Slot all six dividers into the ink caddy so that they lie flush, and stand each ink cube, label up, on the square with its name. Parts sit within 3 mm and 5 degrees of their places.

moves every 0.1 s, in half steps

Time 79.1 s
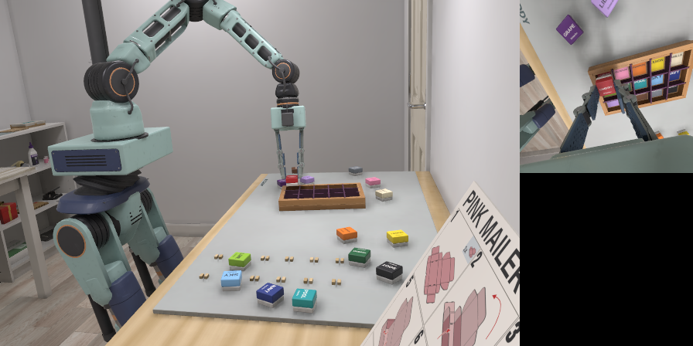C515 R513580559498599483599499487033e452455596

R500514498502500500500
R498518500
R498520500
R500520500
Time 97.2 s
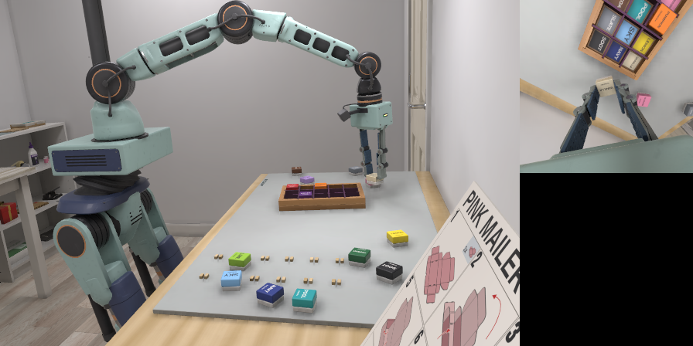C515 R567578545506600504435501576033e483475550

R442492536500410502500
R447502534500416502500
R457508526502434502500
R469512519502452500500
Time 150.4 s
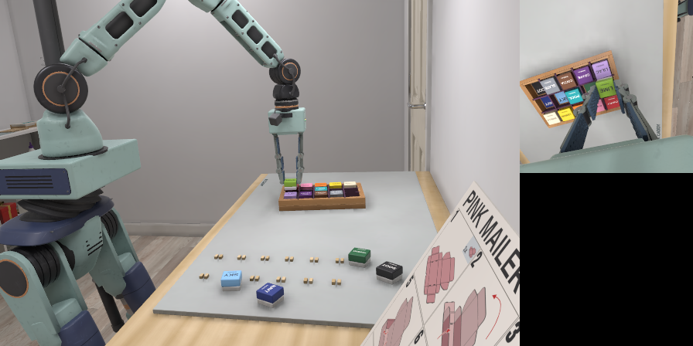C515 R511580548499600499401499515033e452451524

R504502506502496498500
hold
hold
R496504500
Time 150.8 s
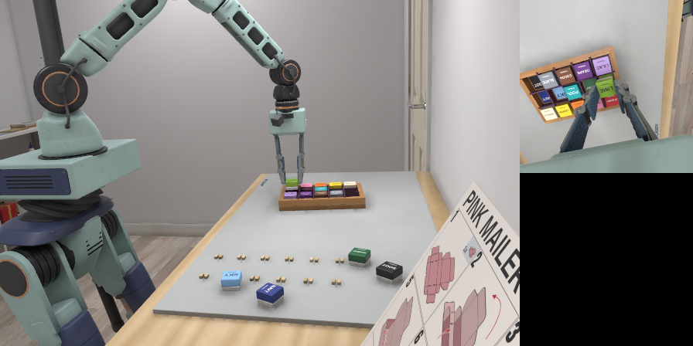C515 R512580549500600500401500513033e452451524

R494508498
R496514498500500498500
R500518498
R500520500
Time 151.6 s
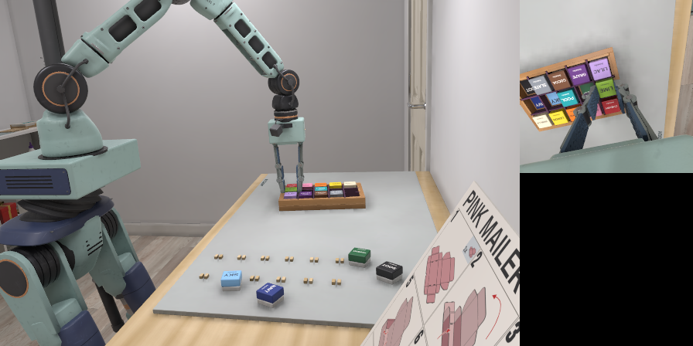C515 R511587548500600500401500513033e454454525

R500502500
hold
hold
R500502500500500500510
R500502500500500500508
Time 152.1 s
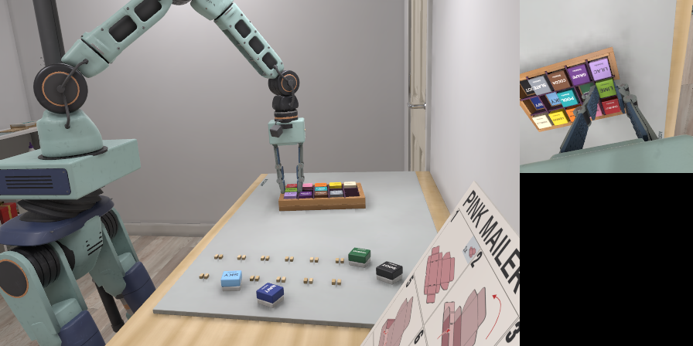C515 R511587548500600500401500513037e454454525

hold
hold
R500496500500500500503
R500488500
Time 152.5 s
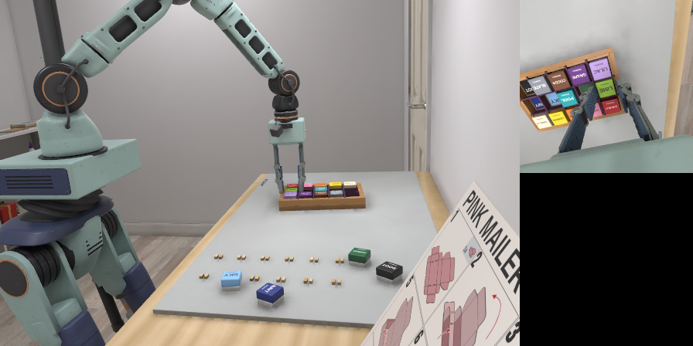C515 R511586548500600500401500513044e454454525

R502478492500498500500
R505474478500496500500
R512474456500492500500
R521478431500486500500
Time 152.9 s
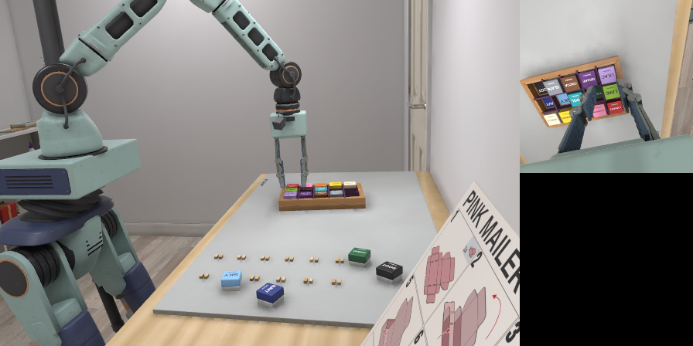C515 R513581541500600500400500508044e453451521

R528486407500480502500
R531492391500478502500
R533498385500476500500
R533500385500476500500
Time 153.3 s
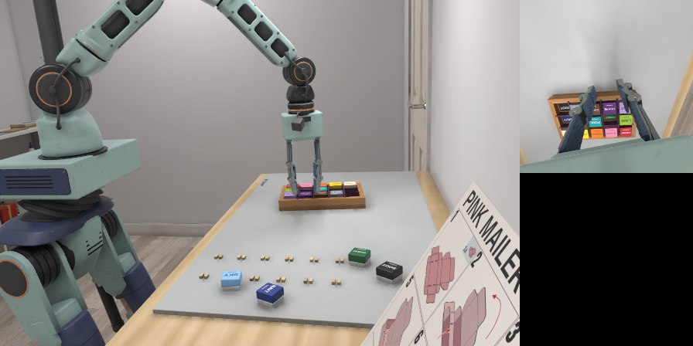C515 R520579517500600500400500491044e456450507

R533500383500476500500
R533502383500476500500
R533502383500476500500e513520438
R535500383500478500500
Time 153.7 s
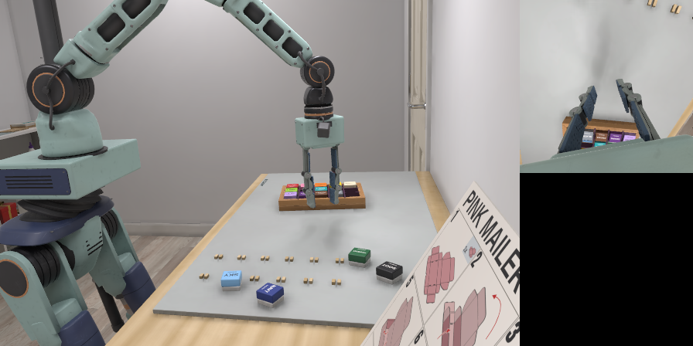C515 R527579492499600500404500473044e459454491

R533500381500476500500
R533502385500476498500
R533502383498476498500
R533500381498476500500
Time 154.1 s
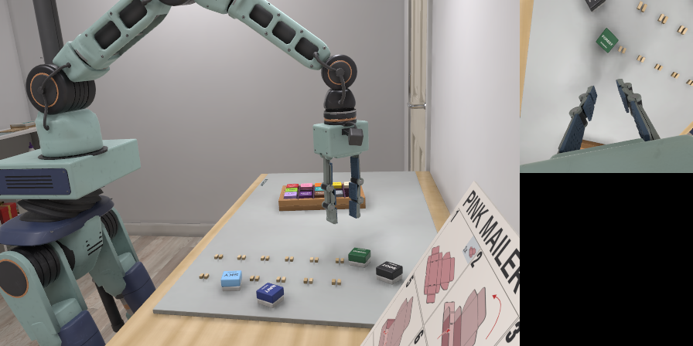C515 R535580466500600500410500456044e461461477

R533500383500476500500
R533502385500476498500
R531508387498478498500
R531514391498478500500
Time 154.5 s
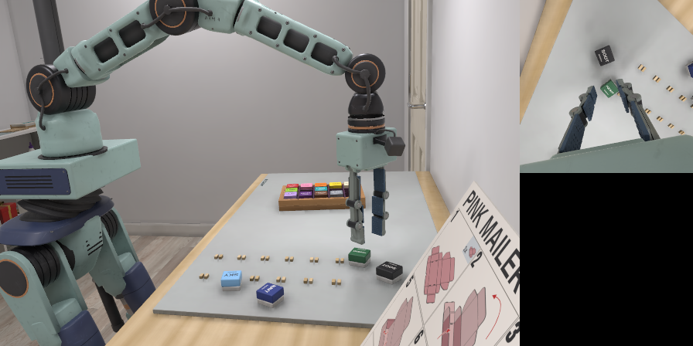C515 R542580441499600501420500440044e463475463

R526522413500482500500
R519528439500488498500
R511520468498494498500
R505508488
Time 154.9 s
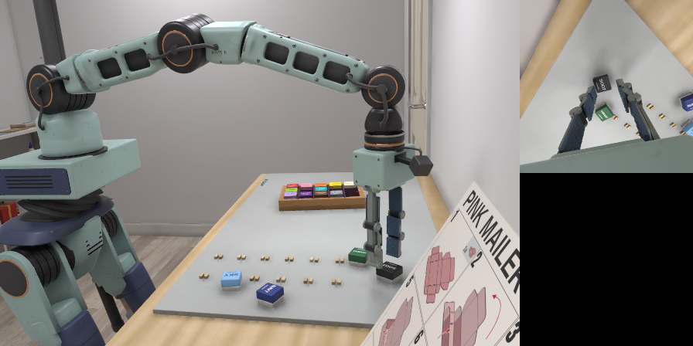C515 R545585430499600501425500434044e466492458

hold
hold
hold
hold
R502500500
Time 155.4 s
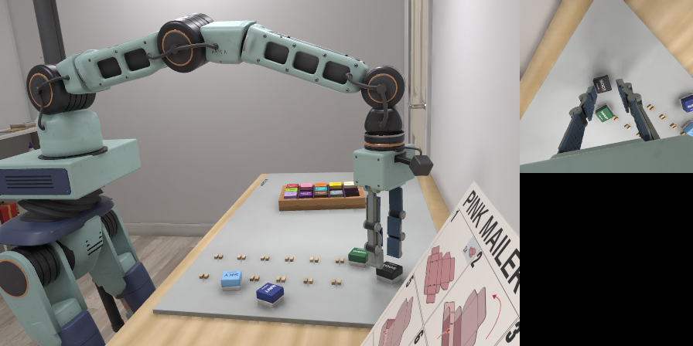C515 R545585430500600500425500434044e466491458

hold
hold
hold
R506506504
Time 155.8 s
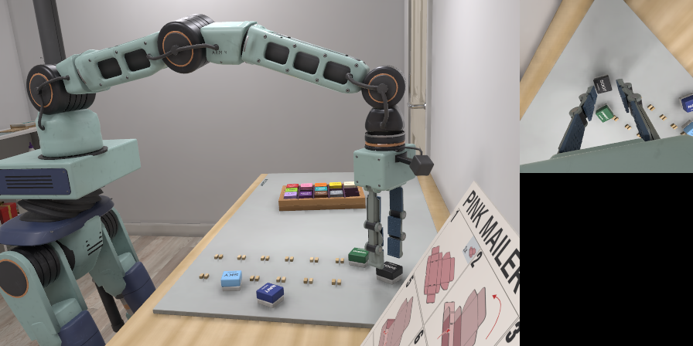C515 R545585430500600500425500434044e466492458

R512512507500498500500
R510516504
R506514502
R502514500
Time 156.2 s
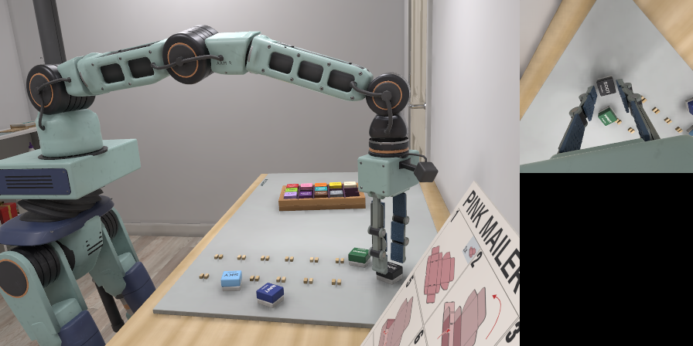C515 R547588430500600500425500433044e467497459

R502510500
R500508500
R500506500500500500482
hold
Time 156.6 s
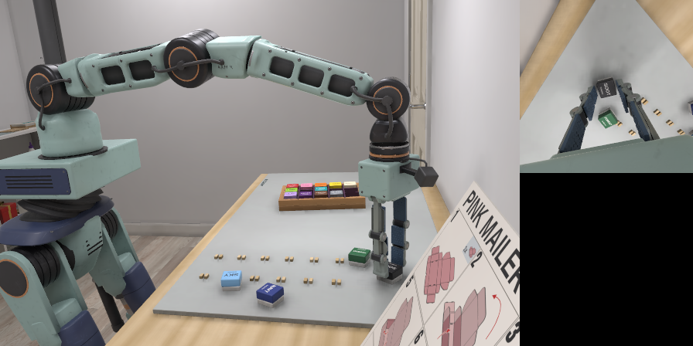C515 R547590430500600500425500433038e468498459

hold
hold
hold
R500500500500500500492
R500498500
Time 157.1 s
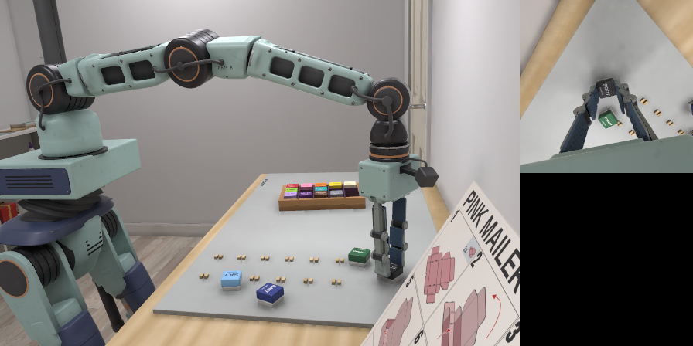C515 R547590430500600500425500433033e468498459

R500486502
R500472506500504500500
R499458526500518500500
R502450550500534500500
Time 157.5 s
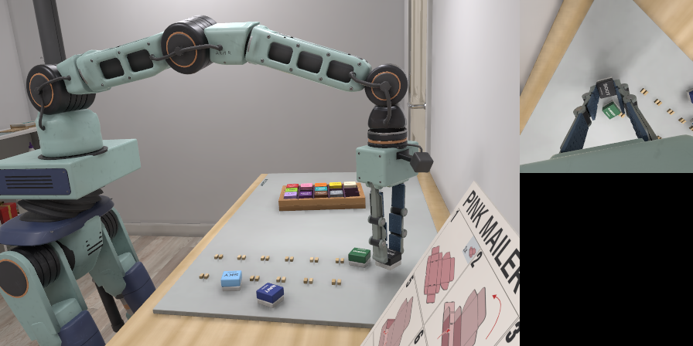C515 R547583434500600500419500441033e467492460

R503456580500554500500
R504468604500570500500
R503482614500578500500
R505492620500582500500
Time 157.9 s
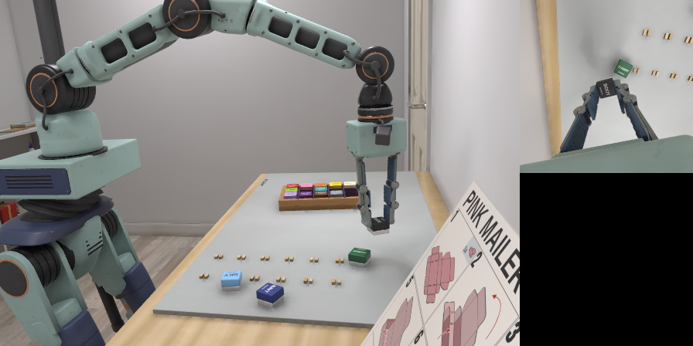C515 R548577457500600500400500490033e467477471

R505500620500582500500
R505500622502582500500e510480583
R505500622502582500500
R505500620500584500500
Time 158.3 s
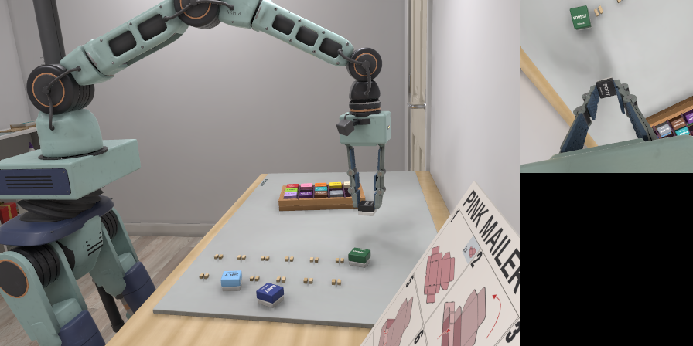C515 R549577484500600500414500551033e469472489

R505500620500584500500
R503498620502582500500
R503500620502582500500
R505500620500584500500
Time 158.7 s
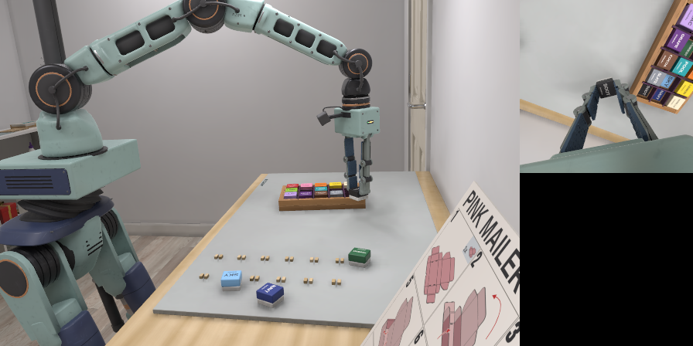C515 R550577510500600500460500592033e469472506

R505504612500578500500
R504506604500572498500
R503508580500556498500
R500510552502538500500
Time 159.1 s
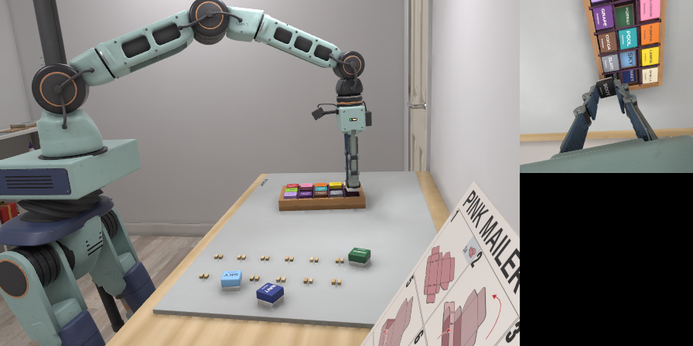C515 R550578531500600499507501600033e469477520

R501508526502520500500
hold
hold
hold
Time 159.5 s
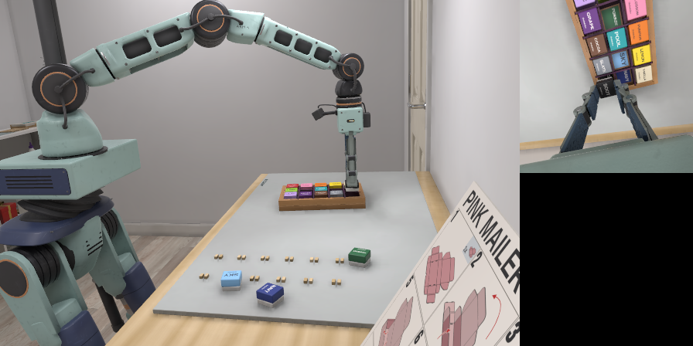C515 R550579533500600500513500599033e469479522

hold
hold
R500500498
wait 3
R500508504500502500500
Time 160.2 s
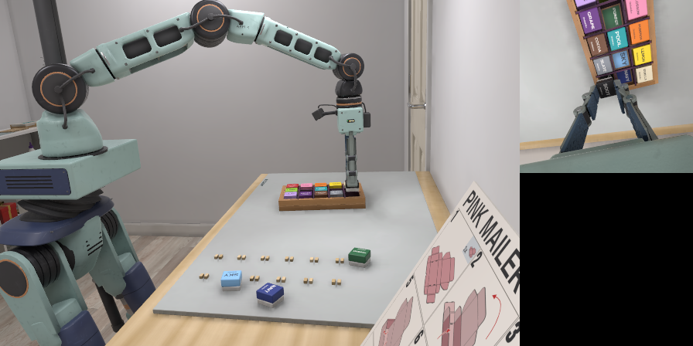C515 R550579533500600500513500599033e469479521

R502516506500502502500
R502520504
R500520500
R500520500
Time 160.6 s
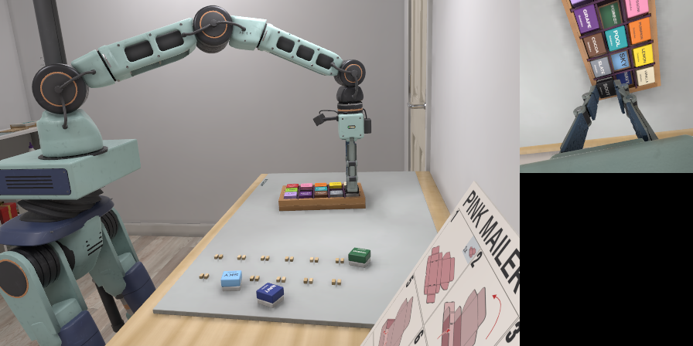C515 R550584533499600500513500599033e470482522

R500518500
R500514500
R500512500
R500508500
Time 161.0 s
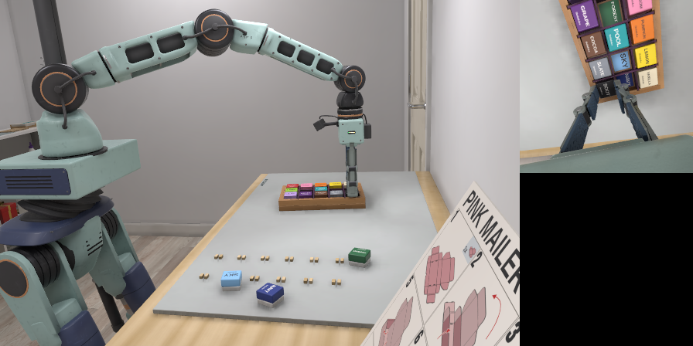C515 R550587533499600500513500599033e471484522

hold
hold
R500502500500500500510
R500502500500500500508
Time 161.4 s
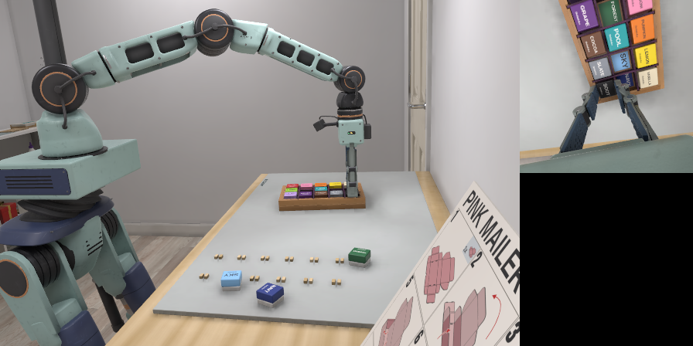C515 R550587533499600500513500599039e471484522

hold
hold
R500496498500500500503
R500488498
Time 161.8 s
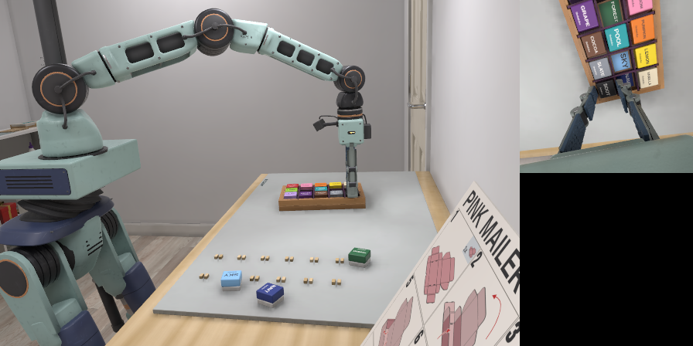C515 R550586533499600500513500599041e470484522

R496478492500502500500
R489472482
R480470457500506500500
R467476431500510498500
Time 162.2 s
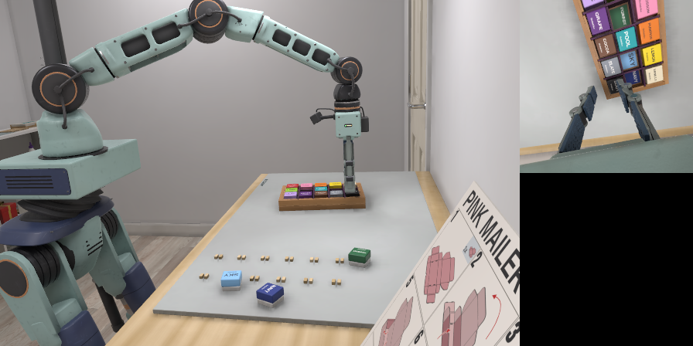C515 R547580526500600500517500599044e468476520

R454484410500512498500
R446492398498512500500
R445498390498514500500e477446465
R443500387498514500500
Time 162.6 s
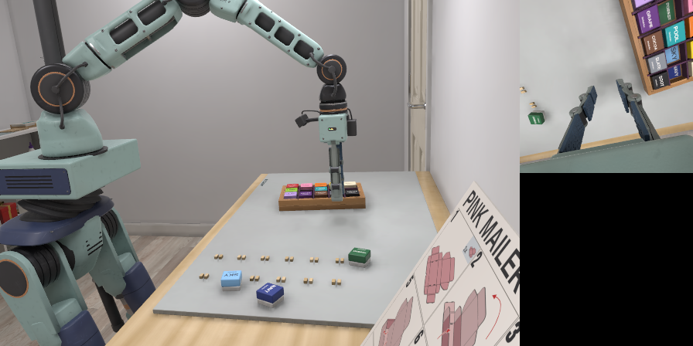C515 R535579503501600499527500596044e463461512

R443500389498514500500
R443500389498514500500
R443500387498514500500
R443500387500514498500
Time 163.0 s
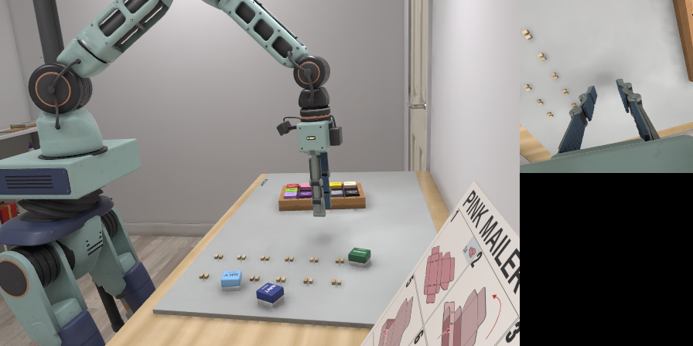C515 R523579479503600498537500593044e458453501

R443500387500514498500
R443500387498514500500
R441500385498516500500
R443500389498514498500
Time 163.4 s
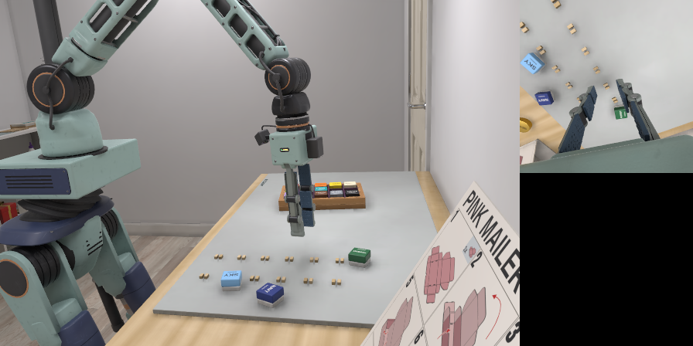C515 R510579453504600498548500588044e454448488

R443502389498514498500
R443502389498514500500e486500449
R445504390498514500500e488504447
R448512398500514498500e488510443
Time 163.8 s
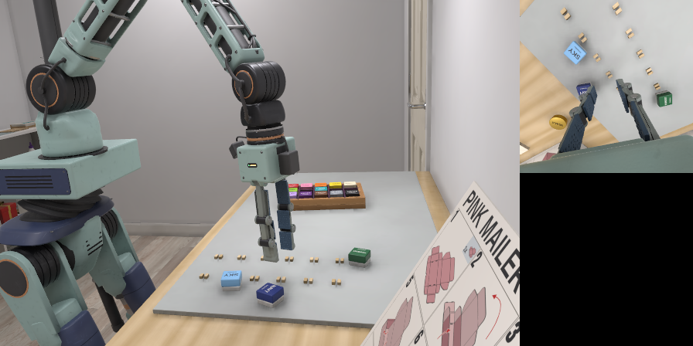C515 R498580429505600497556500583044e450448476

R458518416500512498500e492514450
R469526441498508500500
R485522469498504500500
R494510490
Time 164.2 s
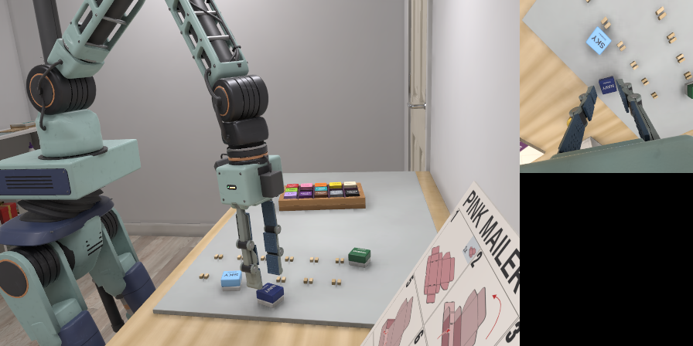C515 R492585418506600496561499579044e449451467

R498502498
hold
hold
R506506500
R512512499
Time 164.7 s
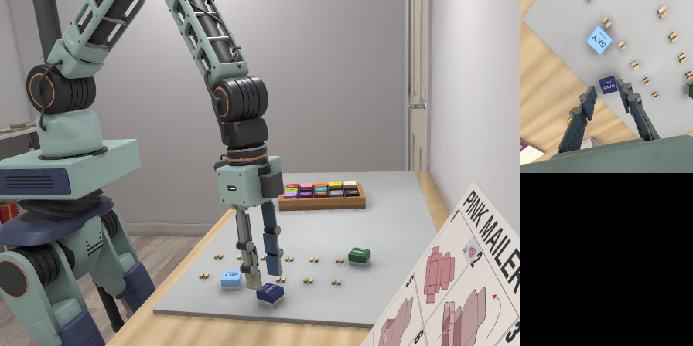C515 R492585418506600496561500579044e450452466

R512516499
R506516500
R502516500
R500512500
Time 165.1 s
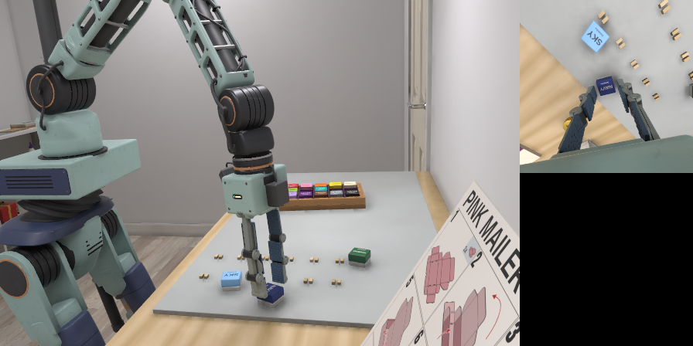C515 R494588418505600496561500579044e452455466

R500508500
R500506500498500500482
hold
hold
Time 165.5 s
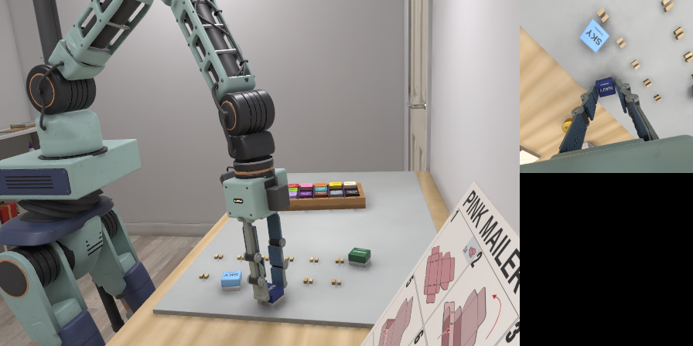C515 R494590418506600495561500579038e452455466

hold
hold
R500500500500500500492
R500496500
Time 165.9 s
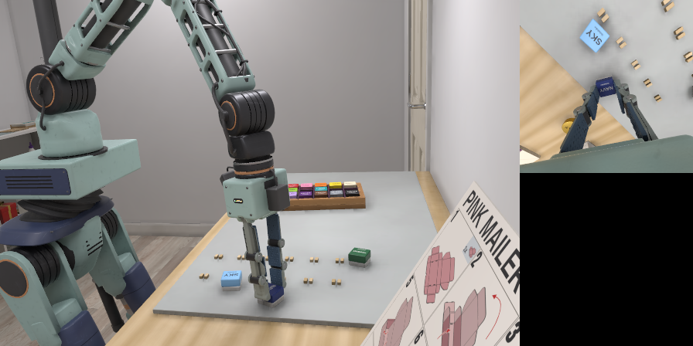C515 R494590418505600495561500579033e452455466

R500484502
R502470506500498500500
R513456527500486500500
R526448553500474502500
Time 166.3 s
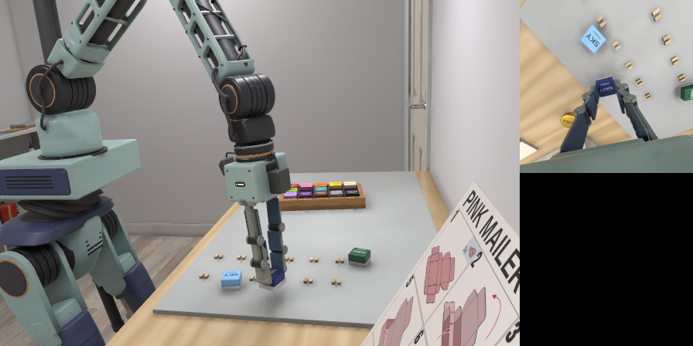C515 R496583422506600496555500584033e450451468

R539454582500462504500
R548468602502452504500
R553486612502446504500
R555496616502444502500
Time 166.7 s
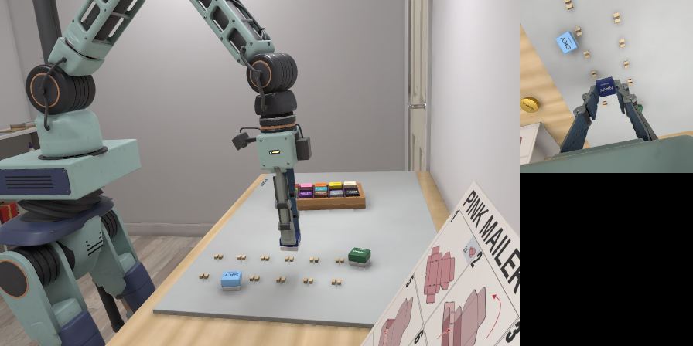C515 R505577441505600498526501597033e450446478

R555500616500444502500
R555500616500446502500
R553500614502446500500
R553502614504446500500
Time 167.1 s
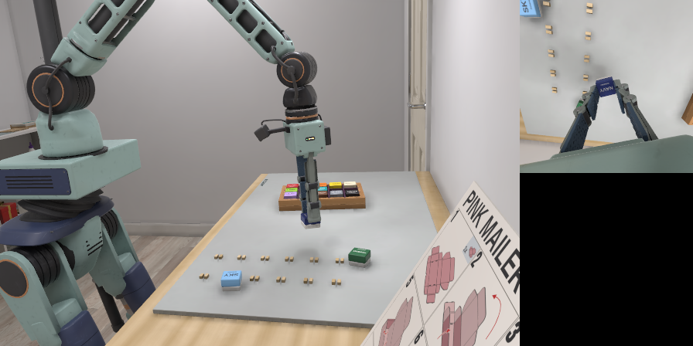C515 R518577470504600500478501598033e453448487

R553500616502446500500
R555500618502444500500
R553500616502444500500e526528541
R553500614502446500500
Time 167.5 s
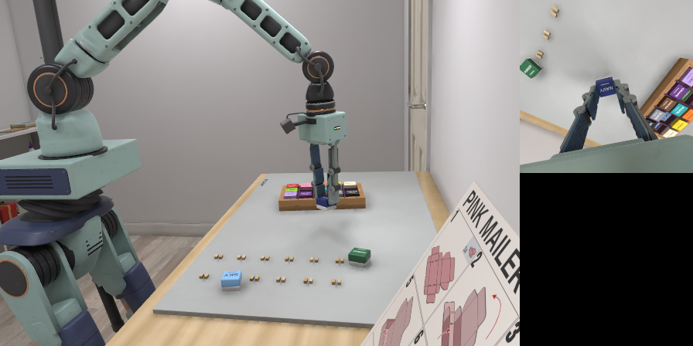C515 R530577496502600502440500580033e458453496

R553502614502446498500
R555502616502444498500
R553500614504446498500
R553500616504446498500
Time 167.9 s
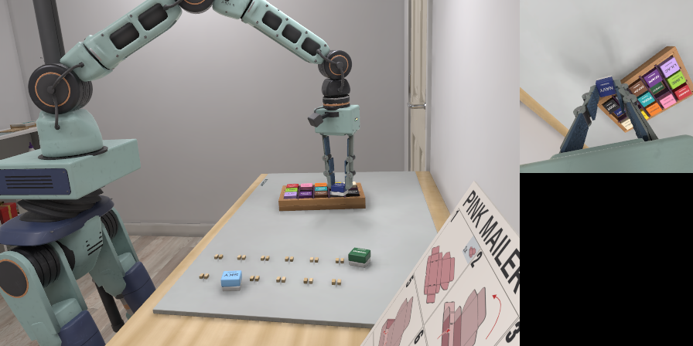C515 R542577521501600505412499548033e465463504

R551504608502448496500
R550506602502450496500
R537508582502462498500
R526510553502474498500
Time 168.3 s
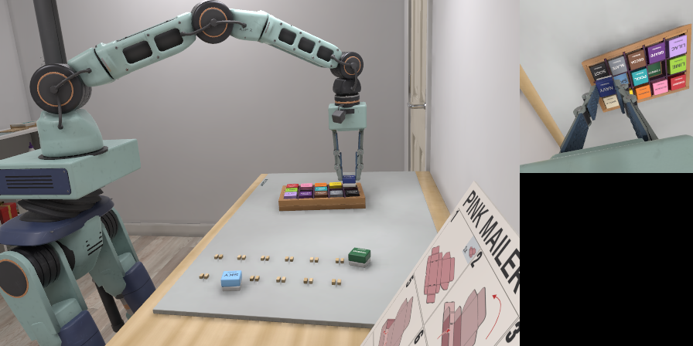C515 R550578541500600506401499517033e471478513

R513508525
R504502508502496498500
hold
hold
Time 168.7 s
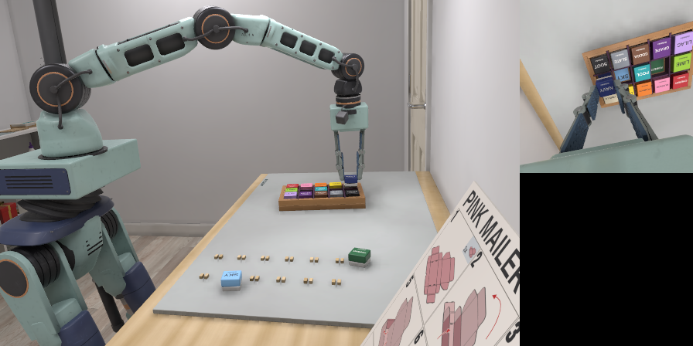C515 R552579543501600507401500512033e472481514

R502508500
R504516502
R502520502
R500518500
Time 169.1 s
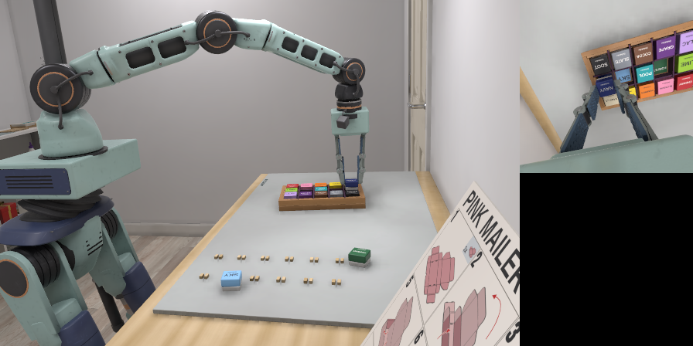C515 R552582544501600507401500513033e472484514

R500518498
R500520498
R500518500
R500512500
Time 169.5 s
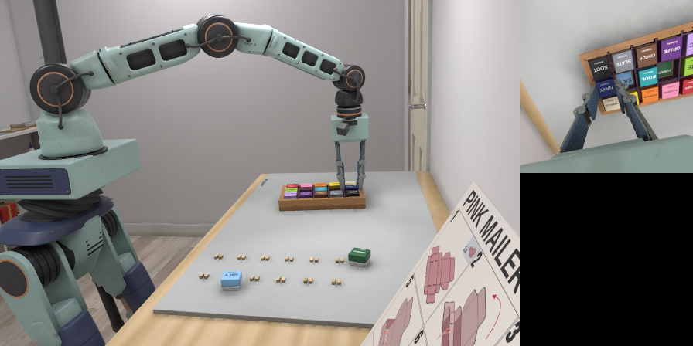C515 R552586544501600507401500513033e473486514

hold
hold
hold
R500500500500500500510
R500500500500500500508
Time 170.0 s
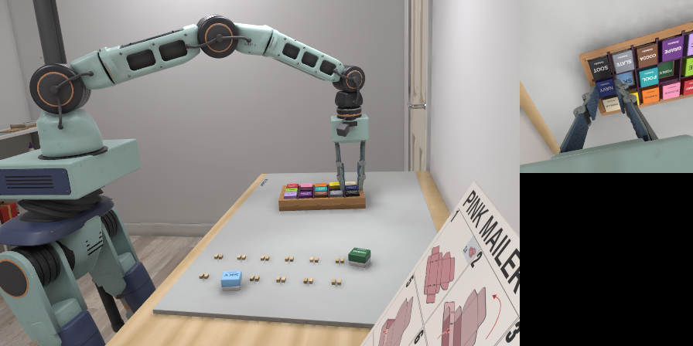C515 R552586544501600507401500513036e473486514

hold
hold
R500496500500500500503
R500488500
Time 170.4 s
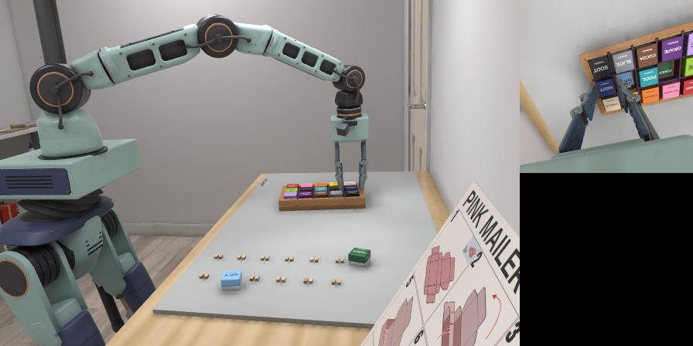C515 R552586544501600507401500513044e473486514

R498478494
R497472480500502500500
R494472456498506502500
R489476427498510502500
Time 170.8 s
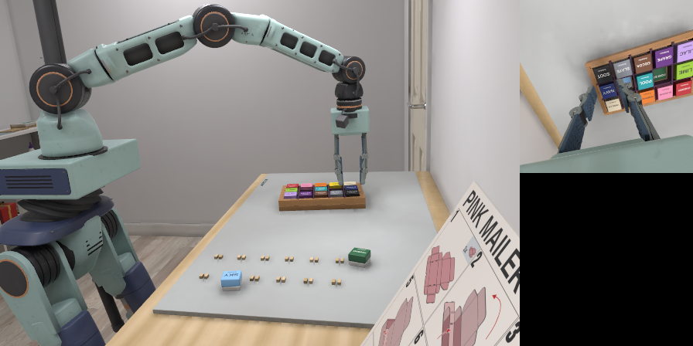C515 R551581539501600506401500515044e472480512

R484484405498512502500
R483492389498512502500
R481498381498514502500
R479500379498516502500
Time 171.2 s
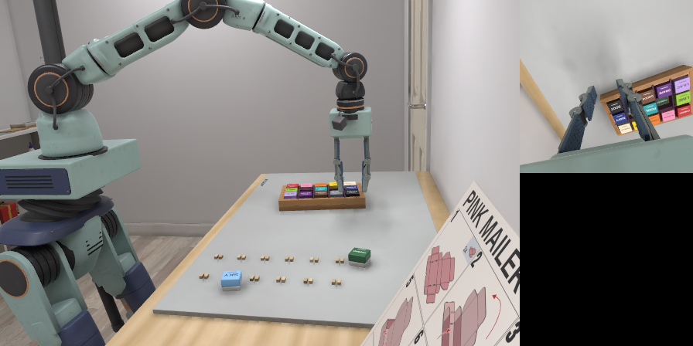C515 R547579512501600505403499526044e469471500

R481498377498516502500
R481500377496514502500
R481500379496514500500
R479500383498514500500
